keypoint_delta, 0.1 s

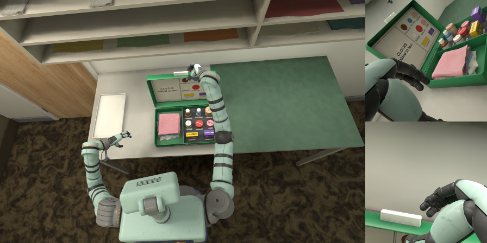R -28 834 629, -61 77 20, 19 -11 98, 40, tips 12 13 104, 18 65 105, 3 66 105. L -399 1027 329, 23 96 14, -65 26 -71, 59, tips 13 -3 104, 18 -76 106, 3 -75 105. Base. Camera 1209, -7 92 39, 100 7 0

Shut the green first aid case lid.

R493506520502499508501499499t500500500i500500500m500500500 L500500500497501497503499503t500500500i500500500m500500500 B500500500
